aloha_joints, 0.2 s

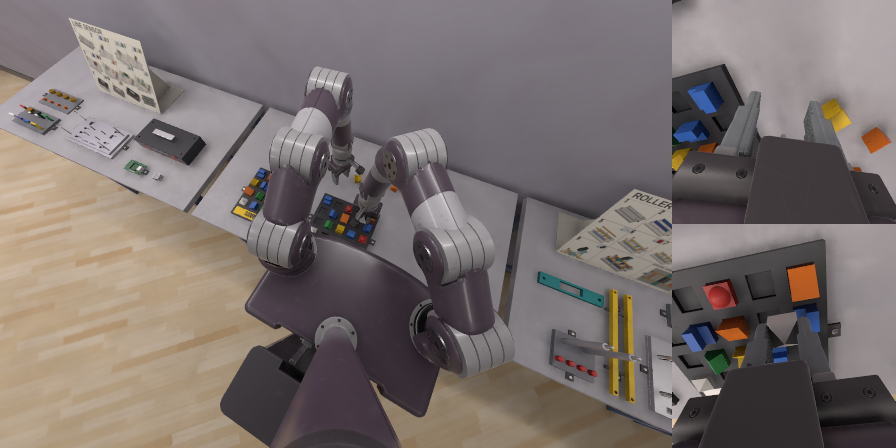R joints -45 60 9 97 -2 13 43, 343 91 82, 1 0 -100, 7 -100 0, 29. L joints 9 59 16 88 0 16 60, 467 256 72, 0 0 -100, 93 -37 0, 48. Torso joints 887. Base. Camera -7 29 887, 32 17 -93, 47 -88 0
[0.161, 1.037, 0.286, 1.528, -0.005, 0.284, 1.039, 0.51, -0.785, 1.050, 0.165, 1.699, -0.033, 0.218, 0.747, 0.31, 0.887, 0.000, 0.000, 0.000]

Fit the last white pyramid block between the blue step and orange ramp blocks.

[0.160, 1.038, 0.286, 1.527, -0.006, 0.285, 1.041, 0.51, -0.838, 1.068, 0.163, 1.675, 0.002, 0.226, 0.766, 0.19, 0.887, 0.000, 0.000, 0.000]
